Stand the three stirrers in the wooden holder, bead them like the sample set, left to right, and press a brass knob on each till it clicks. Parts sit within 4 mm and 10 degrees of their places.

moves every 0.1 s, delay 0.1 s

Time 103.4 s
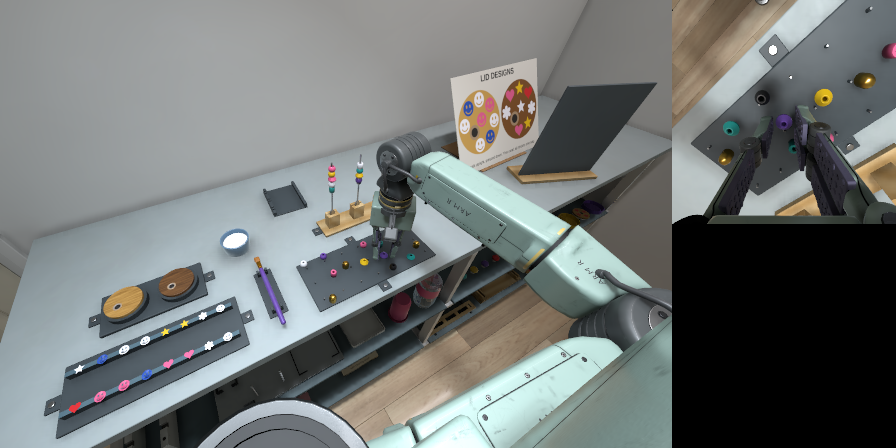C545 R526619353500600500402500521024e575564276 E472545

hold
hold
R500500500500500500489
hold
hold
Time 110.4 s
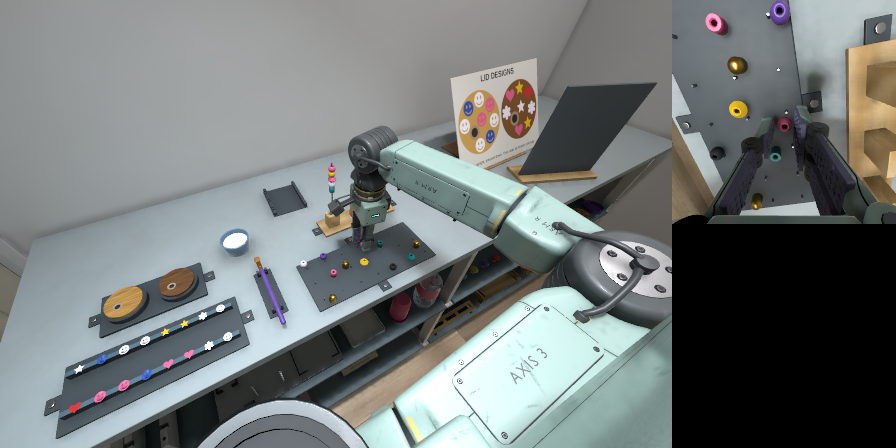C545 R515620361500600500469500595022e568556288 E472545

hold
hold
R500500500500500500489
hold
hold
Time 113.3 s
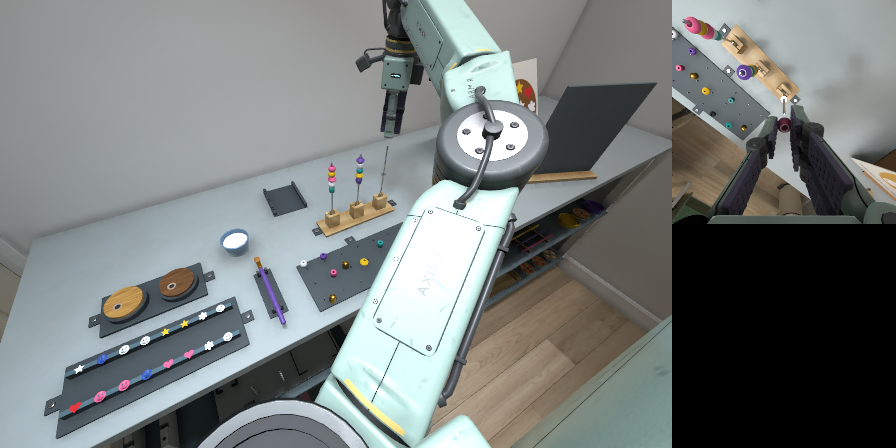C545 R528566398500600501529499596014e536535313 E472545

R501518500
R501519500
R500515500
R500517500
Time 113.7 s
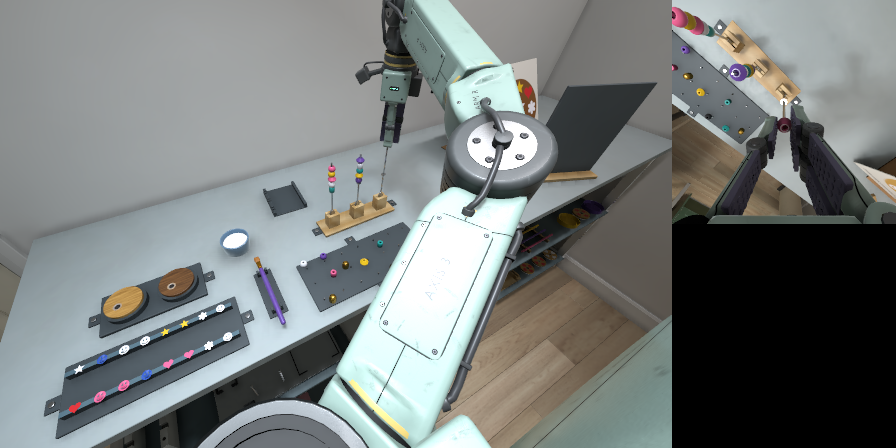C545 R529572398500600500529500596014e539537312 E472545

R500523500
R501531500
R501535500
R500532500
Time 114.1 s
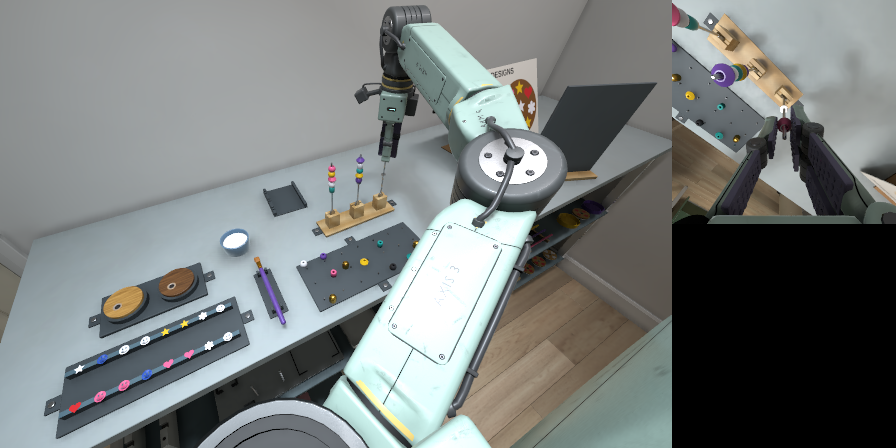C545 R529583398500600500529500596014e543541311 E472545

R500524500
R500513500
hold
R500500500
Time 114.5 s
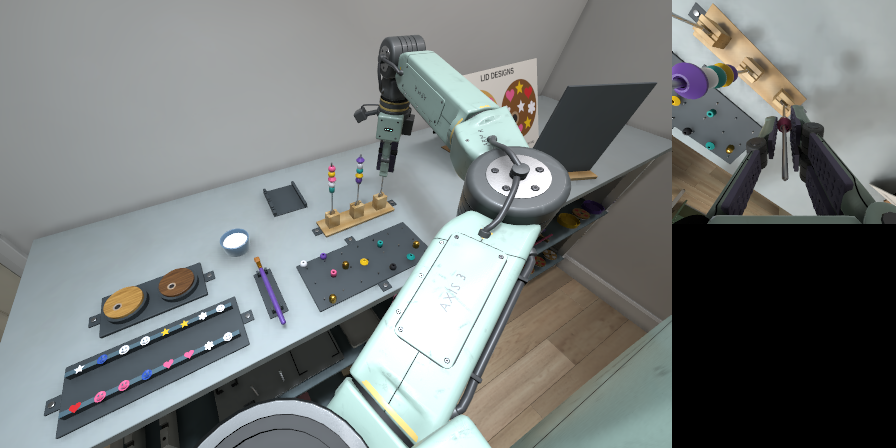C545 R529592398500600500529500596014e547546311 E472545

hold
R500500500500500500510
R500500500500500500508
hold
hold
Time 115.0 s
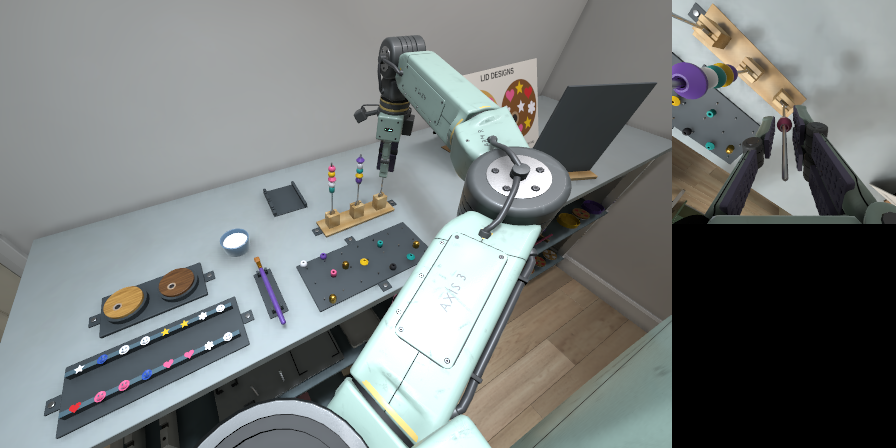C545 R529592398500600500529500596022e547546311 E472545

R501499500
R507492498
R515487493
R522495482500504500500
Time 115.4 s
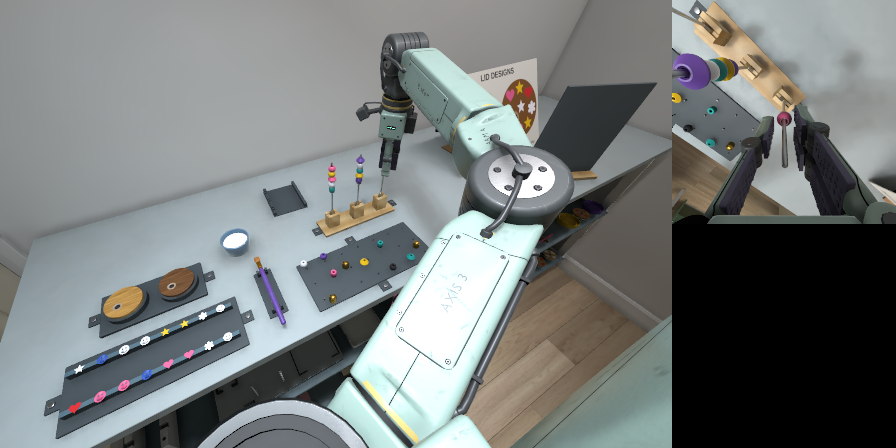C545 R531590398500600501529499596022e547545310 E472545

R522507470499509500500
R508517462499514500500
R490523459500518500500
R481526457500520500500
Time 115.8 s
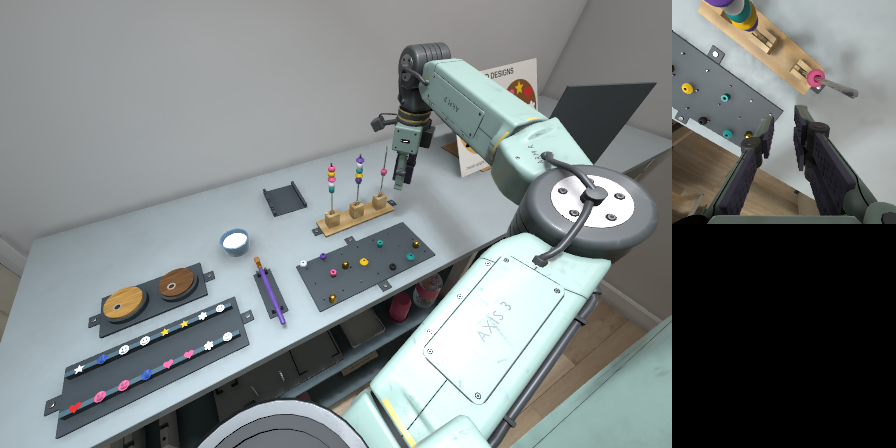C545 R536594384500600500544499590022e557544299 E472545

R480527457499520501500
R480530459499520501500
R482533463499518501500
R487530475499511501500
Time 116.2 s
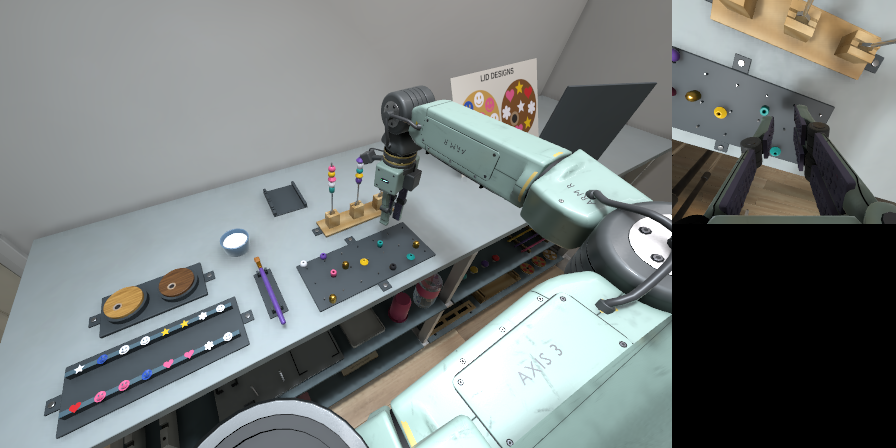C545 R528606366501600501568499573022e566544286 E472545

R493525488500504501500
R498514496
R500505499
hold
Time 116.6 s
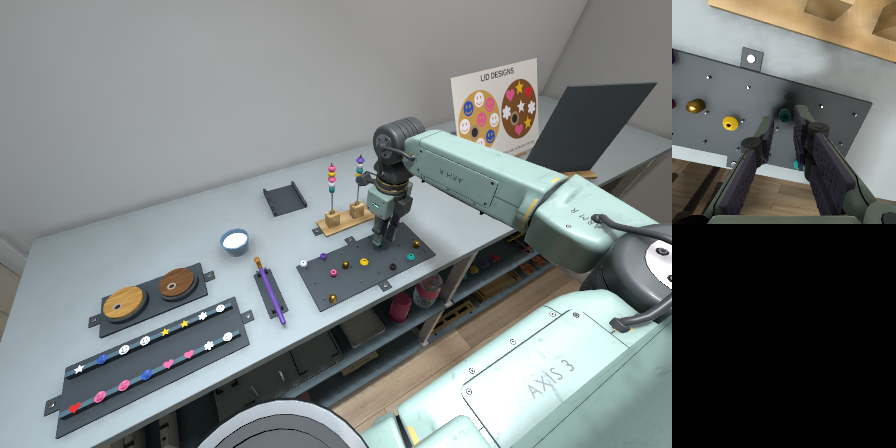C545 R525615361500600501573500568022e569547282 E472545

hold
R499505502499500500497
R498511503
R499513502
R500512501
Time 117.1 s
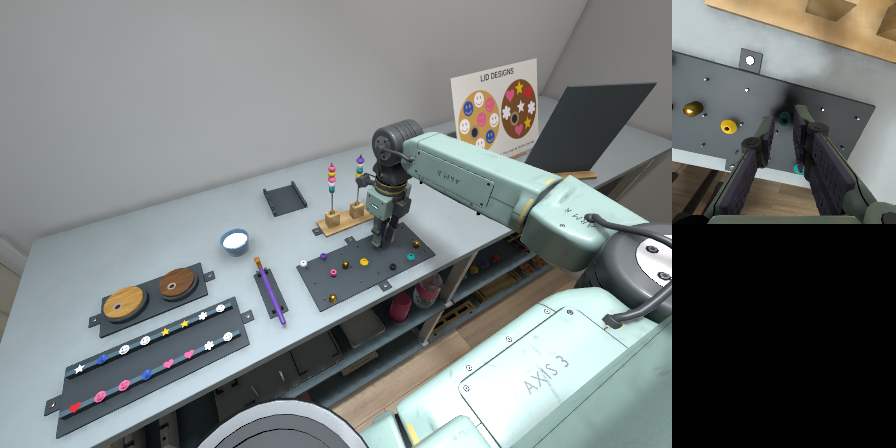C545 R525617362500600500573500569019e569548283 E472545

R500507500
hold
hold
hold
R500500500501500500490
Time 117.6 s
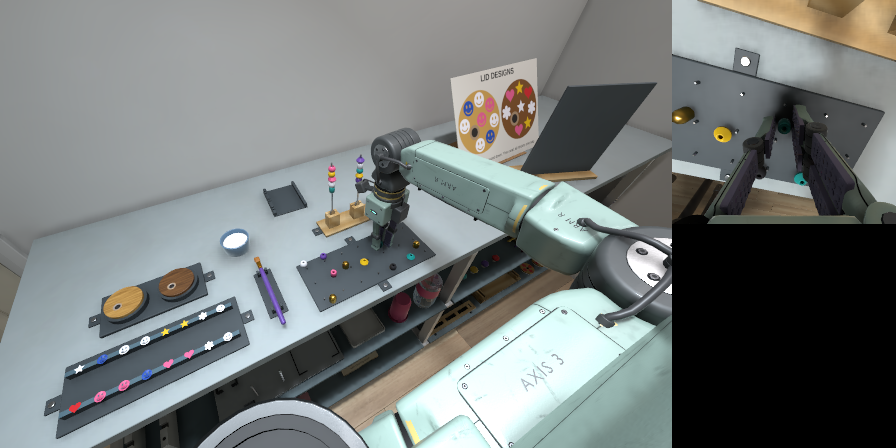C545 R525621362500600500573500568019e569550283 E472545

hold
R500500500500500500500
hold
R500500500500500500496
